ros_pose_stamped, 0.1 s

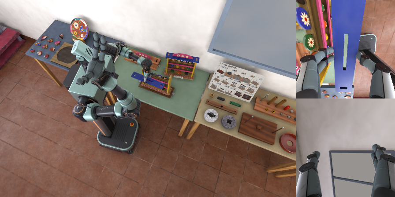R 320 -258 2088, 22 -30 93, 15 95 28, 126, tips 0 -75 146, 12 74 147, -12 74 147. L 315 338 1031, 1 -2 -100, -20 -98 2, 52, tips 0 34 145, 12 -35 146, -12 -35 146. Base. Camera 591 -562 2553, -13 42 -90, 97 25 -3
right_pose: {position: {x: 0.3205, y: -0.2577, z: 2.0876}, orientation: {x: 0.148, y: 0.122, z: -0.058, w: 0.980}}
right_gripper: {position: 0.1261}
right_thumb: {thumb_x: 0.0000, thumb_y: -0.0749, thumb_z: 0.1456}
right_index: {index_x: 0.0115, index_y: 0.0737, index_z: 0.1467}
right_middle: {middle_x: -0.0115, middle_y: 0.0737, middle_z: 0.1467}
left_pose: {position: {x: 0.3154, y: 0.3379, z: 1.0308}, orientation: {x: 0.995, y: -0.103, z: 0.006, w: 0.008}}
left_gripper: {position: 0.0519}
left_thumb: {thumb_x: 0.0000, thumb_y: 0.0340, thumb_z: 0.1450}
left_index: {index_x: 0.0115, index_y: -0.0349, index_z: 0.1463}
left_middle: {middle_x: -0.0115, middle_y: -0.0349, middle_z: 0.1463}
base: {forward: 0.0000, left: 0.0000, turn_left: 0.000}

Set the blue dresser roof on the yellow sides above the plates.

right_pose: {position: {x: 0.3206, y: -0.2577, z: 2.0876}, orientation: {x: 0.149, y: 0.122, z: -0.058, w: 0.980}}
right_index: {index_x: 0.0115, index_y: 0.0736, index_z: 0.1468}
right_middle: {middle_x: -0.0115, middle_y: 0.0736, middle_z: 0.1468}
left_pose: {position: {x: 0.3393, y: 0.3573, z: 1.0736}, orientation: {x: 0.996, y: -0.090, z: 0.001, w: 0.001}}
left_gripper: {position: 0.0373}
left_thumb: {thumb_x: 0.0000, thumb_y: 0.0087, thumb_z: 0.1372}
left_index: {index_x: 0.0115, index_y: -0.0141, index_z: 0.1414}
left_middle: {middle_x: -0.0115, middle_y: -0.0141, middle_z: 0.1414}
